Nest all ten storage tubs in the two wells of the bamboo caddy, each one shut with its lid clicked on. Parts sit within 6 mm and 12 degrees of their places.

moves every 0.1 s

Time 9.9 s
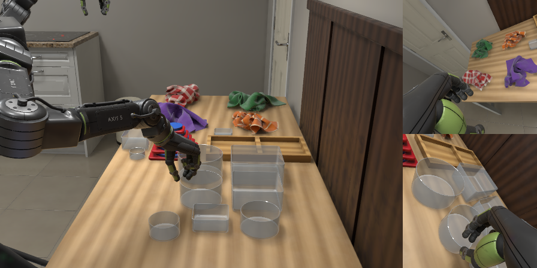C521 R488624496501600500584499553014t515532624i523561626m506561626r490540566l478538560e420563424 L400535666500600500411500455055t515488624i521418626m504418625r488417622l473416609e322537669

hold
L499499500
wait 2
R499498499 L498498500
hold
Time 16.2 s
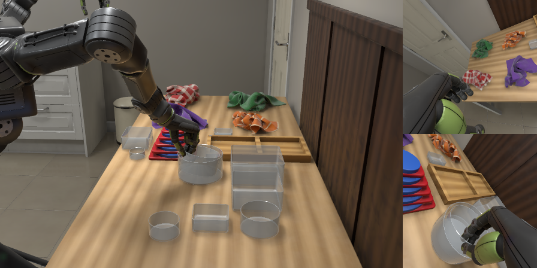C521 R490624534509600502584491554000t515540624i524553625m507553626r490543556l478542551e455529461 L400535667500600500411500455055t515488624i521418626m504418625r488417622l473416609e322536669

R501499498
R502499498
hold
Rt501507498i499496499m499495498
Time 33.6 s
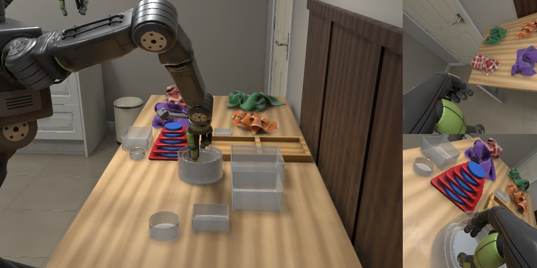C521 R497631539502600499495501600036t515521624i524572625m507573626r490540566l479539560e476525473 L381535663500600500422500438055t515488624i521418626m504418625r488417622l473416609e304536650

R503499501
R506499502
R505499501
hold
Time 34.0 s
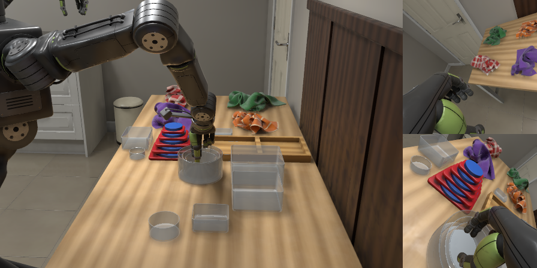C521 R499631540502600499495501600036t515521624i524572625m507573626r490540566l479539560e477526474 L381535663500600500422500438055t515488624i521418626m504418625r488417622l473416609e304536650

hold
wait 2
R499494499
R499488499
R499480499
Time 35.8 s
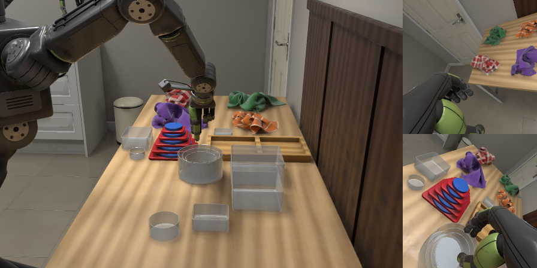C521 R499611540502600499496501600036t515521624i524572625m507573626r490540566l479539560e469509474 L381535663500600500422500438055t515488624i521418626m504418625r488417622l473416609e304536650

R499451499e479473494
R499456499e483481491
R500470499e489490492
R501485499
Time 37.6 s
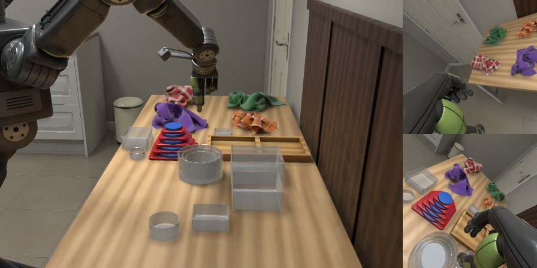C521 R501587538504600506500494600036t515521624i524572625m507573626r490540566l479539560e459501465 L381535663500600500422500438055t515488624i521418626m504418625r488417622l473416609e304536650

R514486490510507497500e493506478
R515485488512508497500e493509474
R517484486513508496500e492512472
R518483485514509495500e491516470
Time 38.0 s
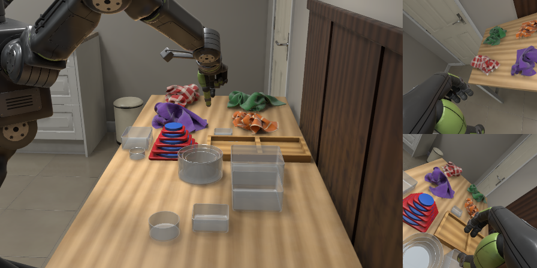C521 R509581534511597522510476597036t515521624i524572625m507573626r490540566l479539560e456505454 L381535663500600500422500438055t515488624i521418626m504418625r488417622l473416609e304536650

R517485485516510496500e491520469
R517486485517510496500e492524469
R517488486517510496500e493529470
R516491489517510497500e494532473
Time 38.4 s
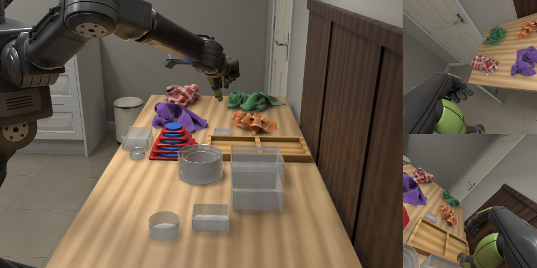C521 R517575528522587543522452585036t515521624i524572625m507573626r490540566l479539560e452515440 L381535663500600500422500438055t515488624i521418626m504418625r488417622l473416609e304536650

R514495493517510498500e496539475
R512498498516509499500e499542480
R509501505516508501500e502544486
R506503512516507502500e505545492
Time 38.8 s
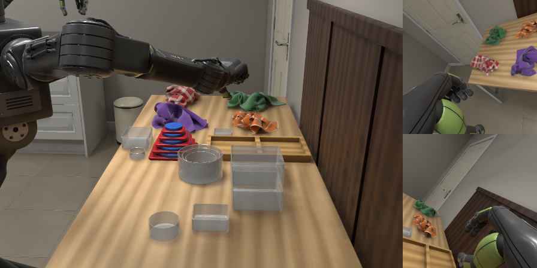C521 R522573527530576558530435569036t515521624i524572625m507573626r490540566l479539560e452533432 L381535663500600500422500438055t515488624i521418626m504418625r488417622l473416609e304536650

R503504521514505502500e509546499
R501503529512503502500
R502504534509504503500
R506507532502505505500e517534517
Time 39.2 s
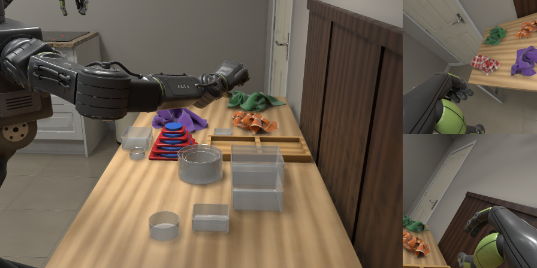C521 R524576539532563571539423551036t515521624i524572625m507573626r490540566l479539560e457552434 L381535663500600500422500438055t515488624i521418626m504418625r488417622l473416609e304536650

R506511525494505507500
R503513518488503507500e512513515
R497516512484499508500e511509514
R491516508481494507500
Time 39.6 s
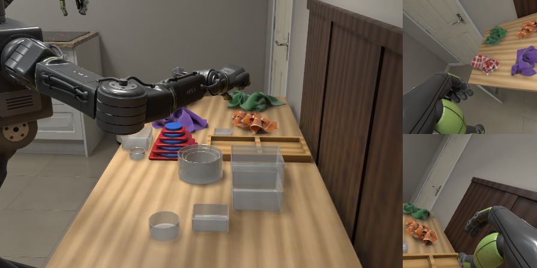C521 R526583548526576559549437560036t515521624i524572625m507573626r490540566l479539560e463560441 L381535663500600500422500438055t515488624i521418626m504418625r488417622l473416609e304536650

R489514502480491505500
R490510497480490504500e508498510
R491507492480490502500e507494508
R490503490481489501500e506494507
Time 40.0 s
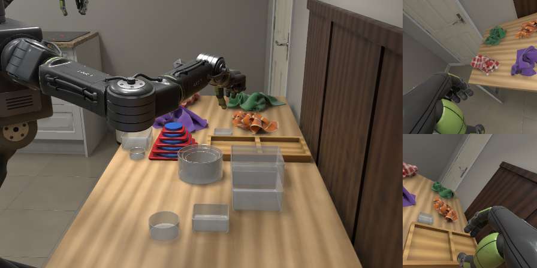C521 R522588547514591539544459580036t515521624i524572625m507573626r490540566l479539560e466559445 L381535663500600500422500438055t515488624i521418626m504418625r488417622l473416609e304536650

R489501489483488502500e507495509
R488498488485487502500e506495508
R488496488487488502500e506494508
R488495489488488502500e505492506
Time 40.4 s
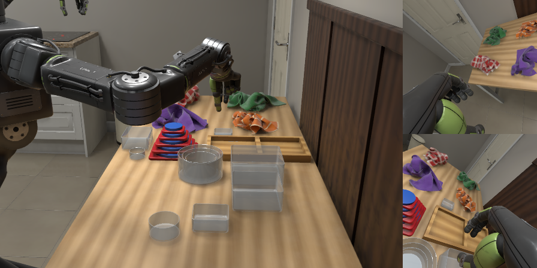C521 R516589542505599516527483595036t515521624i524572625m507573626r490540566l479539560e469557448 L381535663500600500422500438055t515488624i521418626m504418625r488417622l473416609e304536650

R488494489490489502500
R490493490492490501500
R491494492493491501500
R493495493495493501500
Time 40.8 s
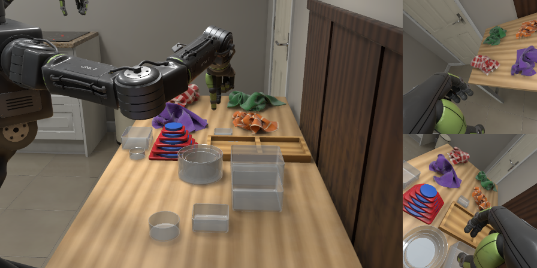C521 R511587537501600503511496599036t515521624i524572625m507573626r490540566l479539560e470555451 L381535663500600500422500438055t515488624i521418626m504418625r488417622l473416609e304537650

R495495494497495501500
R496497496498497501500
R497498498499498500500
hold
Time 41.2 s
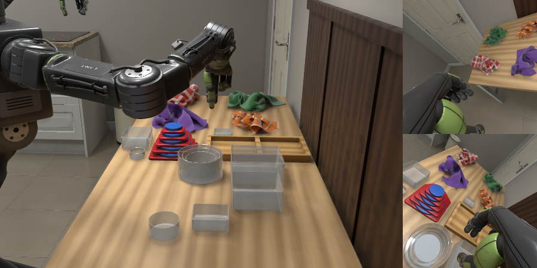C521 R509586536500600500506500600036t515521624i524572625m507573626r490540566l479539560e471554451 L381535663500600500422500438055t515488624i521418626m504418625r488417622l473416609e304537650

hold
hold
R503503494t500511500i500489500m500489499e499498498
R507509487t500504499i500499500m500497499l500500499e496497493
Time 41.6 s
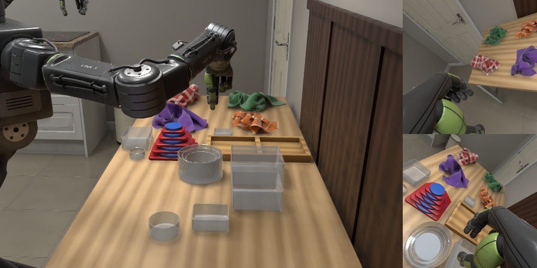C521 R510587534500600500506500600027t515526625i524568625m507568625r490540566l479539560e470554451 L381535663500600500422500438055t515488624i521418626m504418625r488417622l473416609e304536650

R512516478500500500500t500509498i499497499m500495498r500500498l500501498
R517523469t500504500i500495500m500495500r499500500l500501500
R521528463t500501501i500496501m500496501l500500501
R523530461t500500501i500497501m500497501r500500501
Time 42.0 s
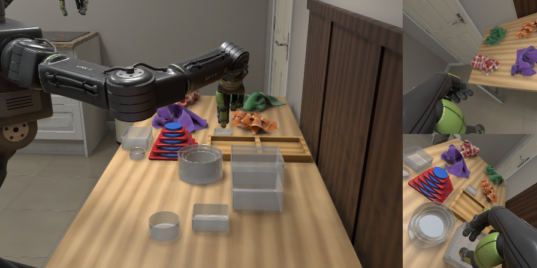C521 R518598520500600500506500600019t515530624i524564626m507563625r490540566l479539560e467554445 L381535663500600500422500438055t515488624i521418626m504418625r488417622l473416609e304536650

R523531460i500499500
R524531459t500507498i499496498m500496498r500500499l500500499
R523531460t500502499i500497499m500498499r500501500
R523532459t500506498i500496499m500497499r500500499l500500498
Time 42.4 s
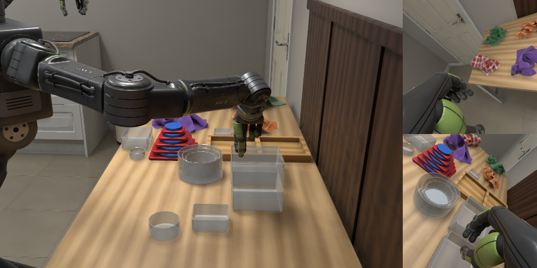C521 R528610504500600500506500600012t515534623i523561624m507560624r490540565l478539559e465556443 L381535663500600500422500438055t515488624i521418626m504418625r488417622l473416609e304536650

R522530462t501509498i500495499m499496499r500500497l501500497
R520527465t501510497i499495498m499495498r500500497
R515521473t501508498i499496499r500500497l501501497
R510514481t499492503i501504502m501504502r500500502l500500502
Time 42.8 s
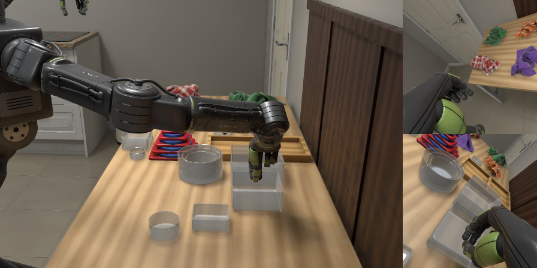C521 R537623488501600500506500600000t516543621i523556623m506556622r490540562l479540556e468561447 L381535663500600500422500438055t515488624i521418626m504418625r488417622l473416609e304536650

R504506491r500500502l500500503
R500500497r500501503
Rm500502501r500500502l500500502
R499498500
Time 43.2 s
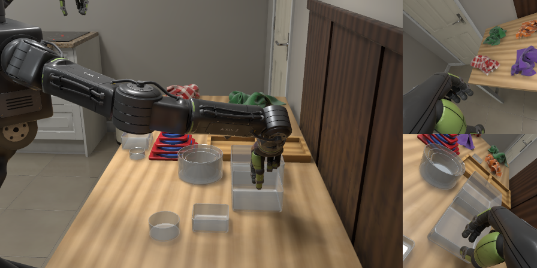C521 R538624486501600499506500600013t515533624i524561625m507561625r490540566l479539559e468562449 L381535663500600500422500438055t515488624i521418626m504418625r488417622l473416609e304536650

R499500500
R498505498
R497511497500501500500
R497513498
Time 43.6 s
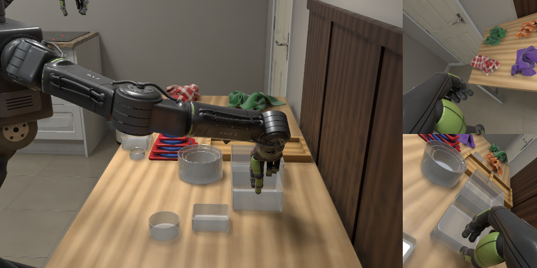C521 R537628485501600499507501600014t515533625i524561625m506561625r490540566l479539560e468563448 L381535663500600500422500438055t515488624i521418626m504418625r488417622l473416609e304536650

R498511499t500506500i500495500m500495500e501501502
R499507500
R500502499t500506500i499494500m500494500
R499500498t500505500i499494500m500494500
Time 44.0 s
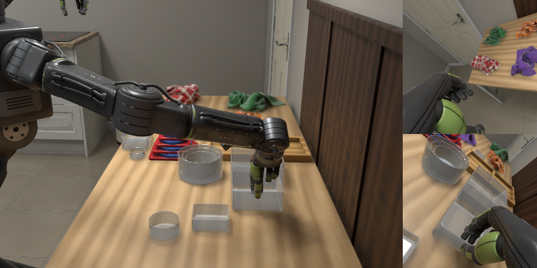C521 R537631485501600499507501600002t515538625i524556626m506556626r490540566l479539560e468564449 L381535663500600500422500438055t515488624i521418626m504418625r488417622l473416609e304536650

Rt500505500i500494500m500494500
Rt500503499i500498499m500499499
R499499499t501509496i499497497m499497497r500500498l500500498
Rt502514494i498495497m499495496r500500497l501500497
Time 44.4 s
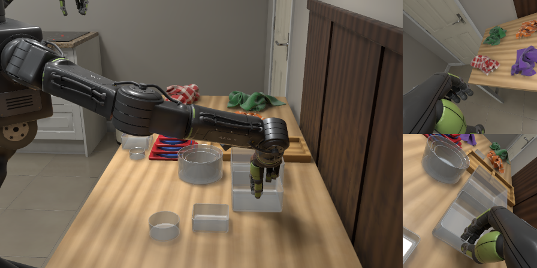C521 R537631485501600499507501600000t515539625i524554626m506554625r490540566l478539559e468564449 L381535663500600500422500438055t515488624i521418626m504418625r488417622l473416609e304536650

Rt502514494i498494497
Rm500494497r500500497l501501497
Ri499493497r500500497
Rt501512496i499493498l500500498
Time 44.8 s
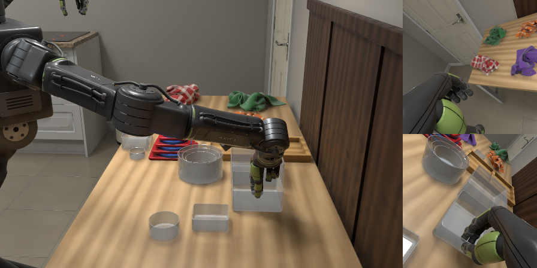C521 R537631485501600499507501600000t515541624i524554625m507554625r490540561l479540555e468564449 L381535663500600500422500438055t515488624i521418626m504418625r488417622l473416609e304536650

Rr500500497l500500498
hold
R499498501t501513495r500501497l500501498
hold
hold
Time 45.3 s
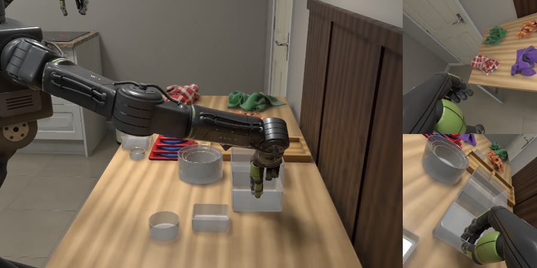C521 R537631485501600499507501600000t515540624i524554625m507554625r490541558l479541553e468564449 L381535663500600500422500438055t515488624i521418626m504418625r488417622l473416609e304536650

Rr500501498l500501498
hold
R499497499503500500500
R499495498507500500500r499501499
R498492497510500499500
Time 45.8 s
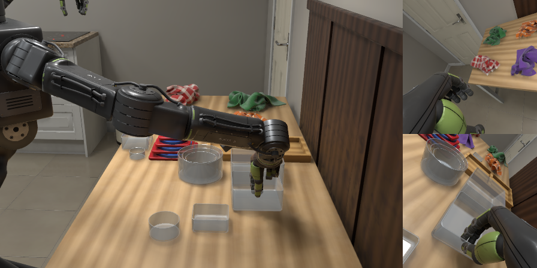C521 R537630485501600504507496600000t515541624i524554625m507554625r490542556l478542551e468564449 L381535663500600500422500438055t515488624i521418626m504418625r488417622l473416609e304536650

R498488497511500499500
R499484498509500500500
R499479500
R499468502
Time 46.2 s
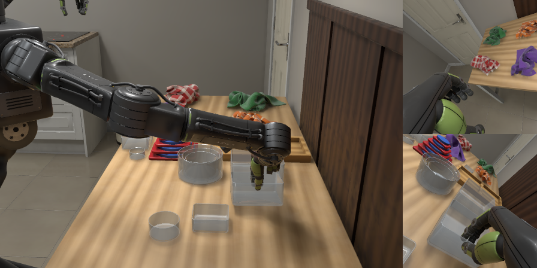C521 R537625484502599516507484598000t515541624i524554626m507555625r490542556l478542551e467563447 L381535663500600500422500438055t515488624i521418626m504418625r488417622l473416609e304536650

R500455504
R500449513499500499500
R501452526
R503463541
